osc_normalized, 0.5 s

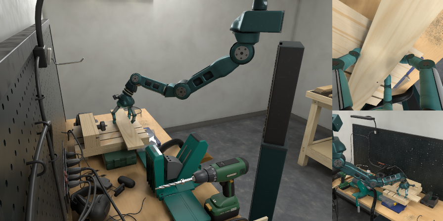R 663 94 1036, 0 0 -100, -71 -71 0, 80, tips 0 -72 151, 32 18 150, -31 18 150. Camera -39 1188 1618, 36 -85 -38, -92 -39 0

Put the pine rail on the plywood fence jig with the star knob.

[0.000, 0.002, -0.023, 0.003, 0.005, 0.000, 0.11, 0.000, -0.217, 0.018, 0.051, 0.116, 0.038, -0.053, 0.119, 0.039]
